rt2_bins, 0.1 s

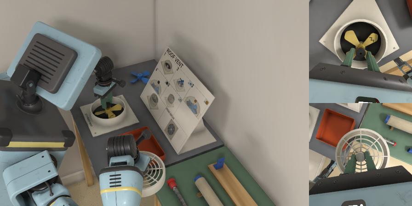R 378 -292 183, 37 23 -90, 50 -86 -1, 27. L 463 193 73, -1 0 -100, -85 -52 0, 36. Base. Camera 46 -972 1118, 38 66 -65, 86 -50 -1

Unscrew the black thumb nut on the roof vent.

0 128 128 128 128 128 128 218 128 128 128 128 128 127 220 128 128 128
